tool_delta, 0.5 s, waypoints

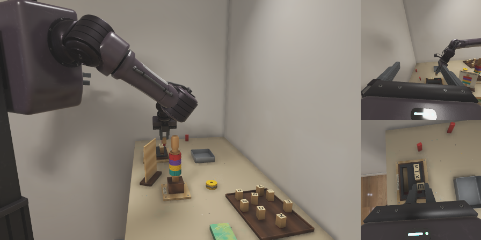R -81 362 1175, -6 88 48, 99 0 12, 19. L -440 77 1186, 95 7 29, 27 24 -93, 110. Base. Camera 475, 0 23 97, 100 0 0

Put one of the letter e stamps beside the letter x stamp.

R492486538501501498481 L500500500500500500500 B500500500
